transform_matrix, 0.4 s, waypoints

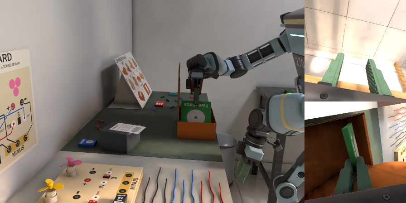R 535 44 905, -2 70 -71, -2 71 70, 7. L 383 321 733, 26 -1 -96, 1 100 0, 40. Base. Camera 576 1238 1232, 12 -96 -26, -99 -13 1
right matrix: -1.000 -0.016 -0.021 0.535 -0.026 0.711 0.702 0.044 0.003 0.703 -0.711 0.905; gripper: 0.007
left matrix: -0.965 0.008 0.262 0.383 0.007 1.000 -0.007 0.321 -0.262 -0.005 -0.965 0.733; gripper: 0.040
base: 0.000 0.000 0.000

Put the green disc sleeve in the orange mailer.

right matrix: -1.000 -0.016 -0.020 0.534 -0.026 0.711 0.703 0.052 0.003 0.703 -0.711 0.872; gripper: 0.020
left matrix: -0.965 0.008 0.263 0.383 0.007 1.000 -0.007 0.321 -0.263 -0.005 -0.965 0.734
